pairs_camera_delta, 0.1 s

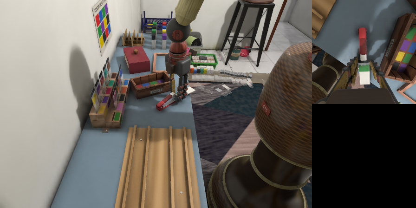R 91 -46 853, 6 73 68, -64 -50 59, 40. Camera 553, 0 -76 -65

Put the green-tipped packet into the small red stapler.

position x=-9 y=+9 z=-3 grip=-1
